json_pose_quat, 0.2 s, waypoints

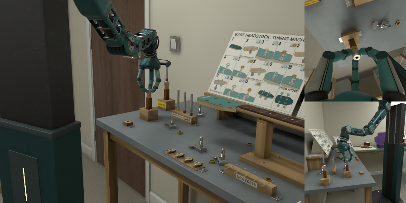R 612 87 983, -20 -7 -98, -91 -35 21, 24, tips 0 -18 152, 19 11 152, -19 11 153. Base. Camera -754 -760 1362, 82 50 -26, 52 -85 0
{"arm": {"position": [0.612, 0.087, 0.983], "rotation": [0.087, 0.820, -0.563, -0.062], "gripper": 0.024, "thumb": [0.000, -0.018, 0.152], "index": [0.019, 0.011, 0.152], "middle": [-0.019, 0.011, 0.153]}, "base": [0.000, 0.000, 0.000]}

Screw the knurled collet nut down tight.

{"arm": {"position": [0.611, 0.088, 0.984], "gripper": 0.032, "thumb": [0.000, -0.023, 0.152], "index": [0.022, 0.013, 0.152], "middle": [-0.021, 0.013, 0.153]}}
